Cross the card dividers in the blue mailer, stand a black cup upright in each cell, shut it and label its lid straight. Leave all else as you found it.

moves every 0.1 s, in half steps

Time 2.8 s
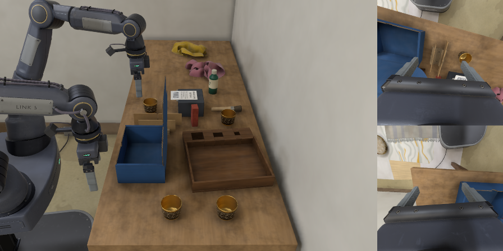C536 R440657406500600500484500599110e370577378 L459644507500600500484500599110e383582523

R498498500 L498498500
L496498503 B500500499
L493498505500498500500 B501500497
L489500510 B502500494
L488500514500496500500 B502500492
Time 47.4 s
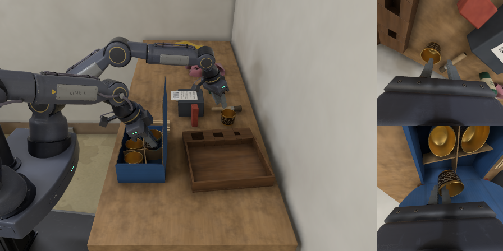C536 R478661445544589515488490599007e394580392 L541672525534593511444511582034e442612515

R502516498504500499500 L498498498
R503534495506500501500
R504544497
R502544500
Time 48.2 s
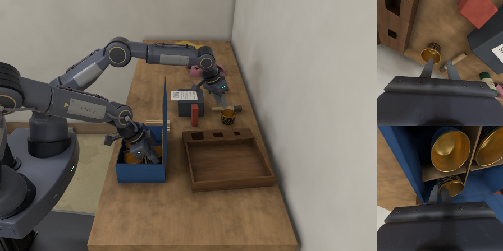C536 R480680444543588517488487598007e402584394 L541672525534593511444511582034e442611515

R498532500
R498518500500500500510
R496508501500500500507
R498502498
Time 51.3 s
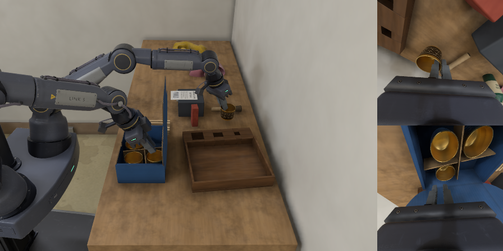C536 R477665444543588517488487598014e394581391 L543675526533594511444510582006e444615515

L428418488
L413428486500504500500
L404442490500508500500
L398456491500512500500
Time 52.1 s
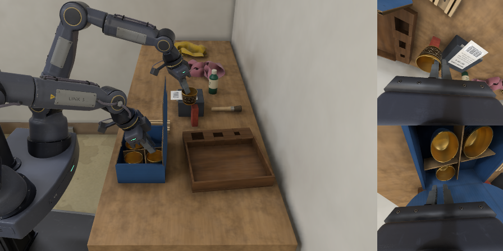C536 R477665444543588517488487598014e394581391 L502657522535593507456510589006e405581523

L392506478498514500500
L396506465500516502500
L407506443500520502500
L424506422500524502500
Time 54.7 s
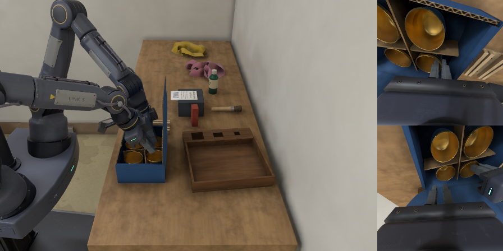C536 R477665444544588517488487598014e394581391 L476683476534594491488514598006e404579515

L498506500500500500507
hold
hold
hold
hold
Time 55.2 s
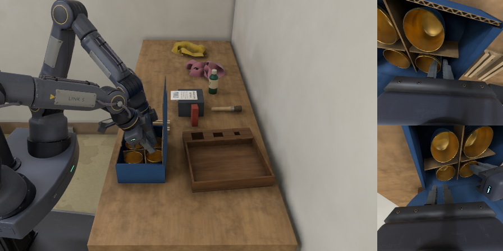C536 R477665444544588517488487598014e394581391 L476683476534594491488514598013e404580515

L498482502
L499462504
L496442503
L492432501
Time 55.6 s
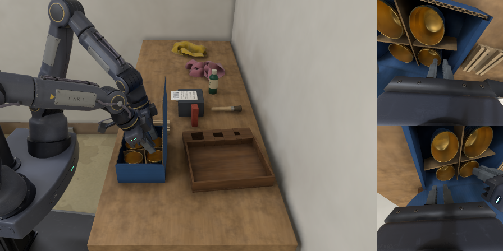C536 R477665444544588517488487598014e394581391 L476676477534594491488514598013e400578518

L488440500
L484454498
L486474498
L492486499
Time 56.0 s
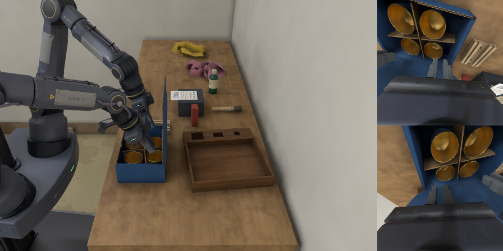C536 R477665444544588517488487598014e394581391 L473666477534594491488514598013e394577521

hold
hold
hold
L500498498
R499498494500502500500 L501498494500502500500 B500500502
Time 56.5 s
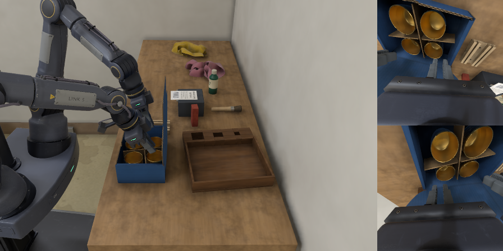C536 R477665444544588517488487598014e394581391 L473666477534594491488514598013e394577521

R498498488 L502498488 B499500505
R500498484500504500500 L504498485500504500500 B498500509
R499498480500504500500 L503498481 B498500511
R500498476500506500500 L507500477500504500500 B498501513
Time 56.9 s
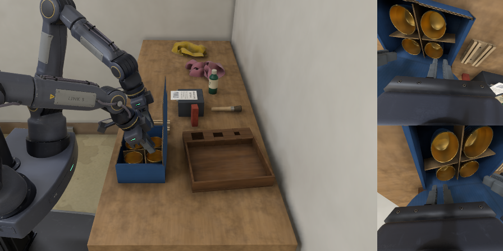C536 R477665443543589517488487598014e394580391 L473665476534594491488514598013e394577521

R502500471500506500500 L510500470500506500500 B497501515
R504498469500506500500 L509498468500508500500 B497500518
R501498465500508500500 L509496466500508498500 B497500519
R502500459500510500500 L513498462500508498500 B496501521
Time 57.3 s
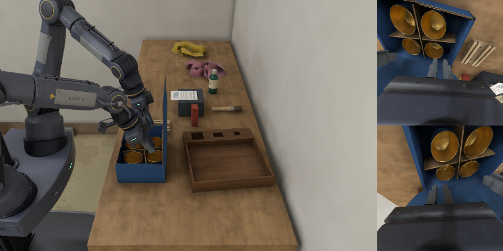C536 R477665444543589517488487598014e395580391 L473665476534594491488513598013e393578520

R502498459500508498500 L513500462500510500500 B496501522
R502496461500508498500 L511500462500510500500 B496500523
R504500457500510500500 L512498460500508500500 B496500523
R502500457500510500500 L512498458500508500500 B496501523
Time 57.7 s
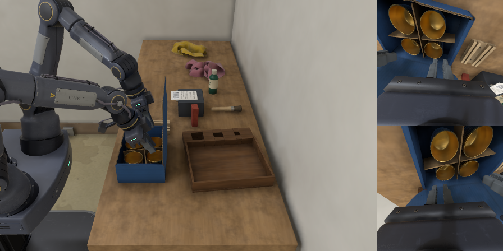C536 R477665443544588517488487598014e395579391 L473666476534594492488513598013e392579519

R502498459500508500500 L512498460500510500500 B496501523
R502498461498508500500 L513498462500510500500 B496500522
R502498461498508500500 L513498462500508498500 B496500521
R503498463500508500500 L511500464500508498500 B496501520
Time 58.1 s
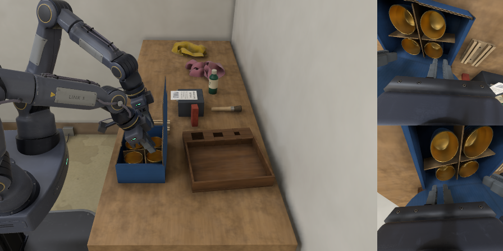C536 R477665444543589517488487598014e395579392 L473666476534594492488513598013e391581519

R503500467500508500500 L509500468500508500500 B496501519
R502500471500506500500 L508498475500506500500 B497500516
R500498474500506500500 L509498476500504500500 B498500514
R501498478500506500500 L507498479500504500500 B498500512
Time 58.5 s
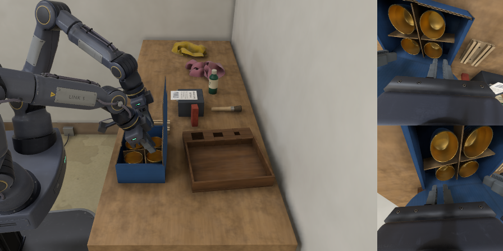C536 R477665444543589517488487598014e395579393 L473666477534594492487513598013e390582518

R500498484 L504500485 B498500509
R498498488500502500500 L501498490498502498500 B499500506
R499498494 L501498492 B499500504
L500498498500502500500
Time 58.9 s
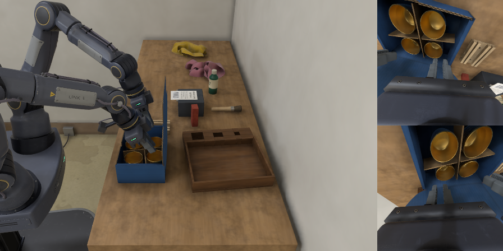C536 R477665444543589517488487598014e395579393 L473666477534594491487514598013e389582518

hold
R498498500
hold
hold
R497492496498492500500 L499494506500508498500
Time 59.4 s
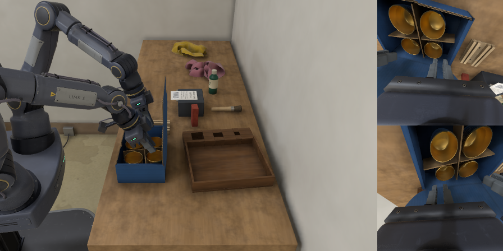C536 R477665444543589517487487598014e395579393 L473665477534594491488514598013e389582518

R497484490494484503500 L500488512499516496500
R498476484492476503500 L499482518499524494500
R497470480490470503500 L499480522497532494500
R497468478489466506500 L502478524497534492500
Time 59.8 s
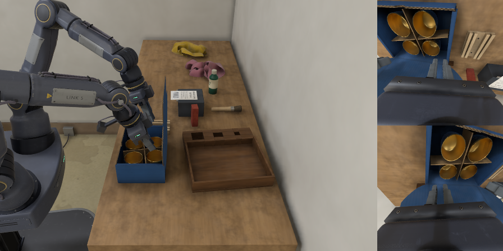C536 R477660440537591519468493595014e393579390 L473662481535592483509515598013e387582524

R497468476489466506500 L502476526497536492500
R497468476489466506500 L502478526499536492500
R497468476487466506500 L502478526499536492500
R498468476487464506500 L502478526497536492500
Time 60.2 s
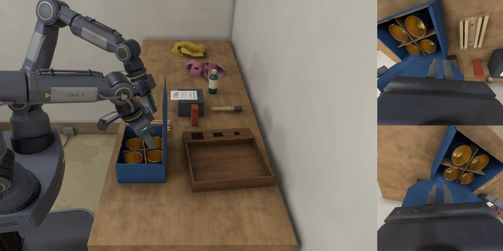C536 R476653435527594519445499583014e393579387 L474657487534590472536515592013e385583532

R500466476488464504500 L502478528497536492500
R500468476488464504500 L502478528499536492500
R500468474489464506500 L502478528499538492500
R500470476489466506500 L502480528497538492500
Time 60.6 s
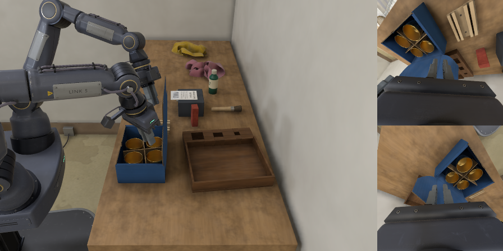C536 R477646430518597518424502565014e395580387 L475653493530587461561514578013e384586539

R502470473487466506500 L504482530497538492500
R504470475486464504500 L504482528499536492500
R506472475489464506500 L506484527499536492500
R507474477489466506500 L506484527497536492500
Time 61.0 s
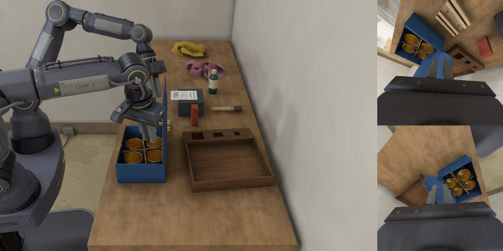C536 R478640425511598514411503545014e399582387 L476649498524585453578511561013e387590545

R511476480488466504500 L508486525497536492500
R518480483488466504500 L511486523499536492500
R522484487487466506508 L515486520499536492503
R523488493487466506500 L518488515497536492500
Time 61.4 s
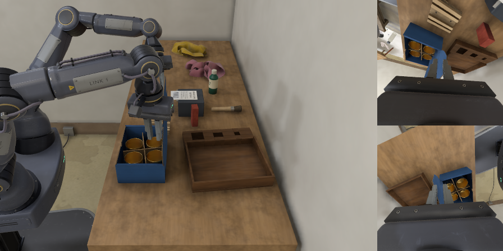C536 R482636421503600506402502517014e406584390 L480646504514583445594507534013e393596548

R522492499490468503511 L518490512497536492509
R519494503492474503500 L519490503499536492500
R513496504494482503510 L518490495499532492503
R507498503496490501500 L515492492499526494500
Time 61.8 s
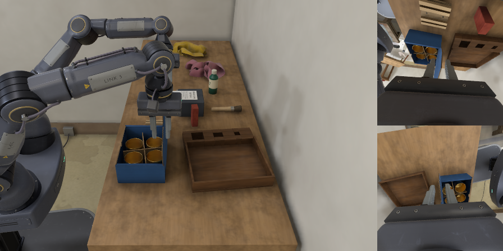C536 R486635421500600501400500501026e413588393 L484644505505581442599502511025e403603547

R504498499498496500500 L509494493499518496500
L503496493500510498500
R498500500 L502498498500504498500
L500498498500502498500
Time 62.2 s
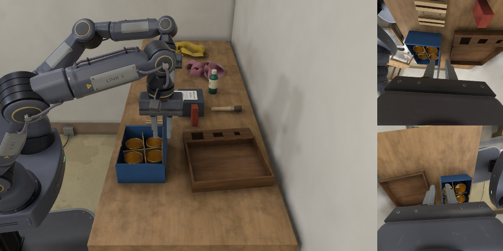C536 R487635421500600500400500499026e414588394 L486644503501581441600500502025e407606545

hold
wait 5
L498498502
R496498501
L496500501
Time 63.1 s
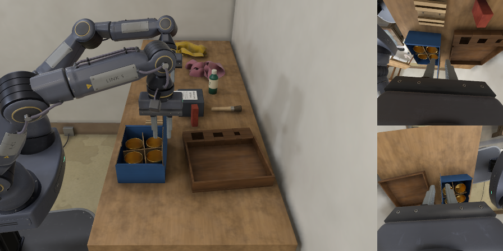C536 R487635421500600500400500499026e414588394 L486644504501581441600500502025e407606545

hold
hold
R500518500498498498495 L499514490500500500496
R500536502498498498490 L499528480500500500491
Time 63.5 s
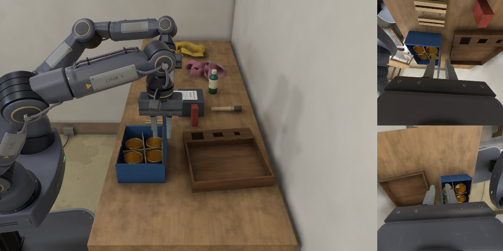C536 R487636421500600500400500498026e414588394 L486645503501581441600500502025e407606545

R498542500 L498534474
R498538500 L498530476500500500490
R498528500 L497522482
R498514500 L499512492
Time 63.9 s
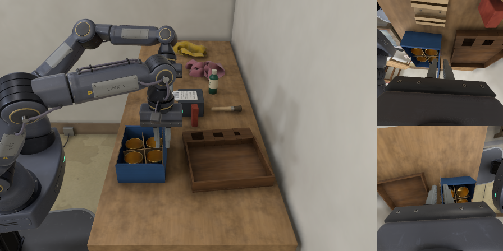C536 R487645422500600499400500498016e414588393 L486652498501581441600500501015e408607545

hold
R498500498
L498498498500500498485
hold
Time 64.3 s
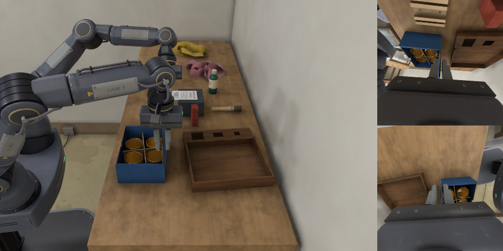C536 R487646421500600499400500498016e414588392 L486652498501581441600500501003e407607545

hold
hold
R498498500
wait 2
R494498501500506500500 L494498499500494500508
R488498500500512500500 L490498499500486500500
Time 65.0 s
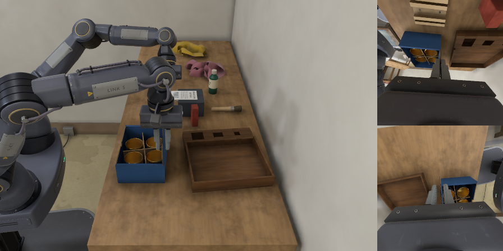C536 R487646422500600499400500500016e414588392 L485652497502581441600500503002e407606546

R480498501502522500500 L486496498500478500500
R476498502502530500500 L483496496500470500500
R478498503500534500500 L481498497498466500500
R479498505500536500500 L479498495498464502500
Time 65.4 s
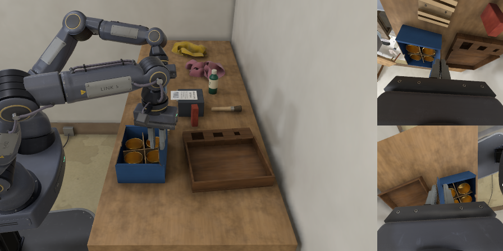C536 R483645422500600500401500517016e410586392 L483652497513581442598499521003e397599548

R481500509500536500500 L479498495500464502508
R483498509500536500500 L481496493500464500500
R483498509500536500500 L482496490500462500500
R481498511502538500500 L482498490500462500508
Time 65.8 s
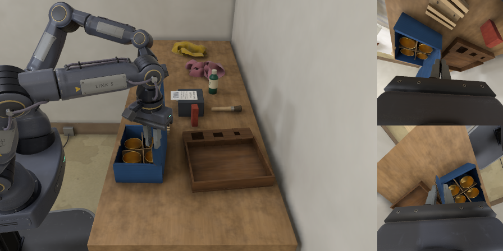C536 R480645424501600500410501544017e407584392 L479652496528581448588500547004e387591547

R483500511502536500500 L484498488500464500500
R486498512500536500500 L484496486500462500500
R486498514500536502500 L486496486500464500500
R486498516500538502500 L486498486500464500500
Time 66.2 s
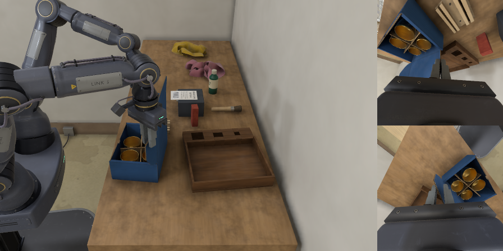C536 R476645426500600500428500569017e405583393 L475652493542581459569500572003e379585542

R488498518500538500500 L487498484500464500500
R489500520500536500500 L487500484500464500500
R489500520502536500500 L489500481500464500500
R489500522500536500500 L489500479500464500500
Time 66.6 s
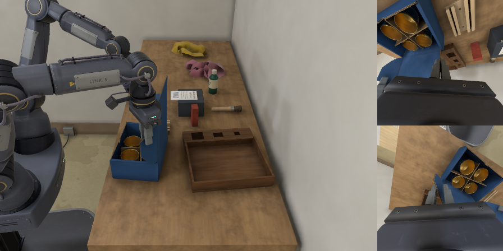C536 R474645429501600500450500587017e404582395 L473652490552581472546500589003e374580535

R489500524500536500500 L491500479500464498500
R490500526500536498500 L491502481499464496500
R489502524501536494500 L489504479501466496500
R489504524501536492500 L487506480501466494500
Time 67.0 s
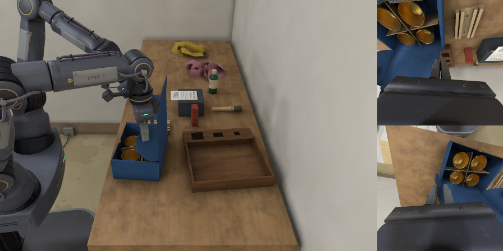C536 R472646434503600500476500597017e402581396 L472652487560579488520500598004e371577527

R487506520502532488500 L487508480499468490500
R483510519503528481500 L485510482500470484500
R476514514504520473500 L482516486500478476500
R473518508504510469500 L478520491502490469500
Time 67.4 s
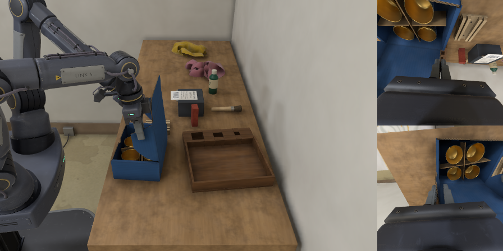C536 R469648437517599500497500600017e394578395 L469654484571570501498500600004e368575519

R472520504502504469500 L479522495502496469500
R476520502502500471500 L481522497502500473500
R478522499502500471500 L484524498502502471500
R480522499502500471500 L486526498502502471500
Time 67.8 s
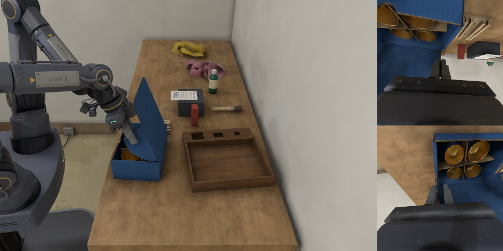C536 R464653438539592501499500600016e384576389 L465658484585552503496501600004e367574513

R482520499500500474500 L487524496502502473500
R486514500501500482500 L491520495503502479500
R490510499500500488500 L493516493502504486500
R494506501501500492500 L495514493501504494508
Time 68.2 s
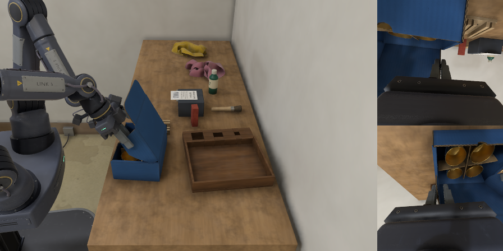C536 R461656438553585501499500600016e379576386 L463662483593537503496502600005e374576509

R496502501 L497508496501502496500
R496500501501500496500 L497504496
R496500501 L497504496504502497500
hold
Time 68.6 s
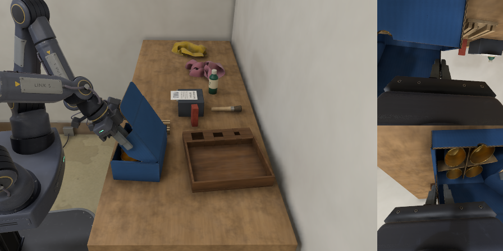C536 R461657438556583501499499600016e378576386 L462663483594534503497502600004e376576508

R498500500 L500500498502502500500
hold
hold
hold
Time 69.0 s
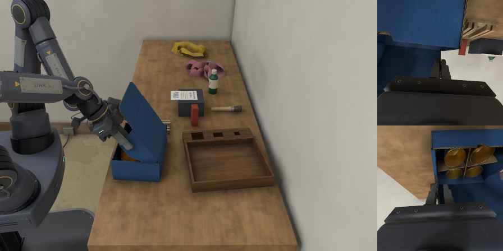C536 R461657438556583501499499600016e378576386 L462663483594534503497502600004e376576508

hold
R484478498
R470460500500500500497
R461468512504500501496
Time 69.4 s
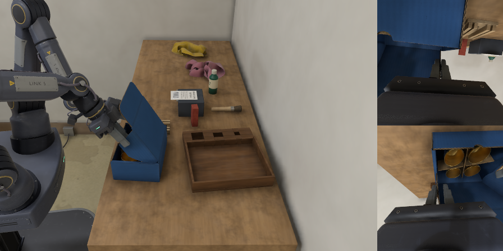C536 R458653438556583501499499600016e375577383 L462663483594534502497502600004e376576508

R462490528511500506500
R466524545518500510497
R474552554520500511500 L500500500
R487568548518500512500 L500498500502500500508
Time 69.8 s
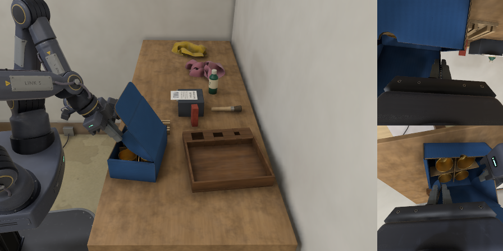C536 R451657446551585510500488599009e376577384 L462664483594535502497501600005e376576508

R497572537516500510497
R509566517
R515558504502500502497
R512538500
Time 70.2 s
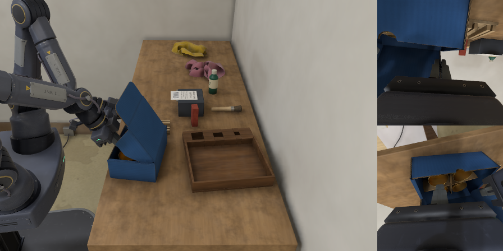C536 R453672451547587516501482598000e385576391 L462663483594535502497501600005e376576508

R506520499
R502508498
hold
hold
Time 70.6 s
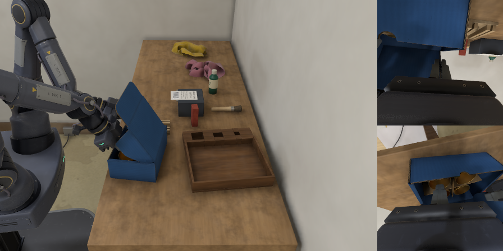C536 R454675451547587516501482598000e387576393 L462663483594535502497501600005e376576508

R498498500
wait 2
R499510506504494497500
R500522512506488497500
R504532514506488497500
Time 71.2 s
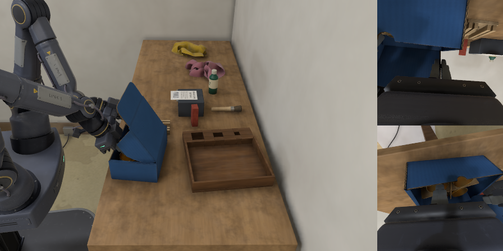C536 R454677452548586520495479598000e388576393 L463663483594534502497501600005e376576508

R508532513504490497500
R504522516
R501510518502498500500
R498502516
